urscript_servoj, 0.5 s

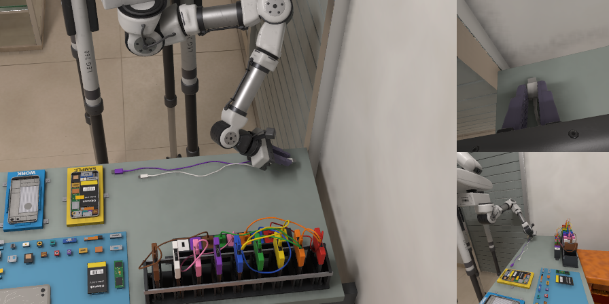R joints -78 106 130 132 -38 -93 34, 556 319 39, 14 79 -59, 98 -19 -2, 15. Torso joints 653. Base. Camera 1720 -283 1624, -60 22 -77, 31 95 3
servoj([-1.3631, 1.8521, 2.2728, 2.3064, -0.6711, -1.6175, 0.6015])
rq_move(221)
set_torso([0.653])
set_base([0.000, 0.000, 0.0000])

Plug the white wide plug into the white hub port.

servoj([-1.3541, 1.8753, 1.9184, 2.3332, -1.2263, -1.5024, 0.8059])
rq_move(255)
set_torso([0.654])
